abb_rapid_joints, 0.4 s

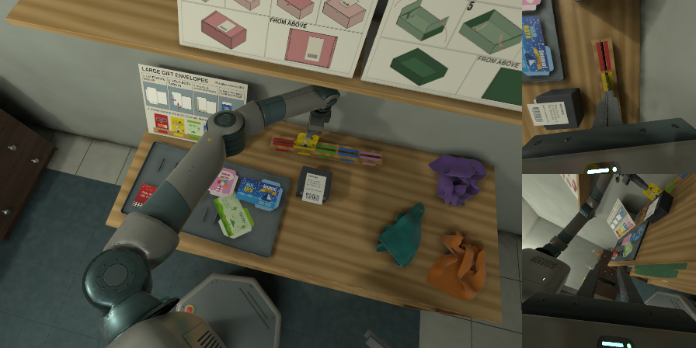R joints 11 49 -19 98 -47 85 -18, 429 -224 230, -22 97 -11, 34 -3 -94, 40. L joints 71 30 -74 46 -107 84 -34, 769 382 131, -2 2 -100, 75 67 0, 0. Torso joints 820. Base. Camera 274 77 1131, 23 27 -93, 78 -62 1
T_ROB_R: MoveAbsJ [10.5,49.1,-19.2,97.5,-46.7,84.5,-17.9], vmax, fine, tool0;
T_ROB_R: g_MoveTo 40.4;
T_ROB_L: MoveAbsJ [71.3,30.2,-73.7,45.5,-106.7,84.4,-34.3], vmax, fine, tool0;
T_ROB_L: g_MoveTo 0.0;
Set_torso [820.2];
Set_base [0.0,0.0,0.0];

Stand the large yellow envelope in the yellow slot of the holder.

T_ROB_R: MoveAbsJ [10.6,49.0,-19.2,97.5,-46.7,84.5,-17.9], vmax, fine, tool0;
T_ROB_L: MoveAbsJ [70.9,29.9,-72.7,42.1,-105.3,83.3,-37.6], vmax, fine, tool0;
Set_base [0.0,-0.1,0.0];
